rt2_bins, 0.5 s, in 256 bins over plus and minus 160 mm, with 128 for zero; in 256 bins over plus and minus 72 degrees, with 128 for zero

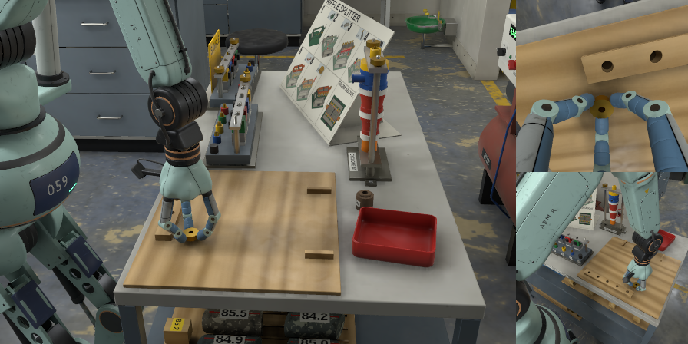R 401 -64 26, -1 0 -100, 43 90 0, 24, tips 0 -19 146, 17 10 146, -18 10 146. Base. Camera 861 -841 634, -34 81 -48, 93 37 -3

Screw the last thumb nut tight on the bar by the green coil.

0 122 168 166 129 128 149 239 128 129 128 127 128 128 129 127 127 128 128 128
